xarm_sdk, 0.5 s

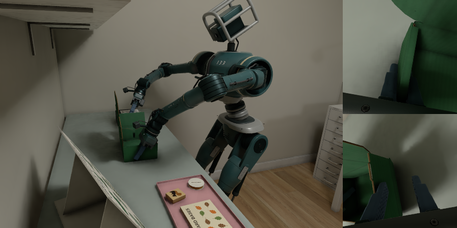R 519 -197 114, 50 40 -77, -6 -87 -49, 40. L 561 120 25, 53 -4 -85, -8 -100 -1, 9. Base. Camera 769 1066 532, -35 -89 -30, -93 36 2
right.set_servo_cartesian([519.2, -196.8, 113.8, -147.5, -24.2, -18.8])
right.set_gripper_position(312)
left.set_servo_cartesian([560.8, 119.8, 24.7, -179.5, -32.1, -5.1])
left.set_gripper_position(73)
base.move(0.0, 0.0, 0.0)

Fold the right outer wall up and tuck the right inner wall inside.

right.set_servo_cartesian([527.4, -141.3, 93.5, -141.3, -22.6, -21.2])
right.set_gripper_position(552)
left.set_servo_cartesian([561.9, 122.9, 6.7, -179.5, -32.8, -4.8])
left.set_gripper_position(58)
